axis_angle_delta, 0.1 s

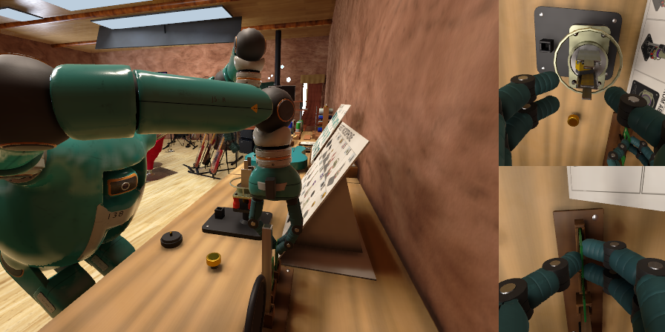R 614 -177 81, 6 0 -100, 100 -3 6, 0, tips 0 -8 145, 12 7 146, -12 7 146. L 509 17 219, -5 0 -100, 100 -1 -5, 38, tips 0 28 146, 12 -27 147, -12 -27 147. Base. Camera 657 -566 328, -22 94 -26, 97 23 -1

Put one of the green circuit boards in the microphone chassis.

right thumb: 0.0 0.7 -0.3; index: 0.0 -0.6 -0.2; middle: 0.0 -0.6 -0.3
left position: 0.0 0.0 -0.1; rotation: 0.69 -0.70 0.20 0.1; gripper: 3.8; thumb: 0.0 0.0 0.0; index: 0.0 -0.1 0.0; middle: 0.0 0.0 0.0
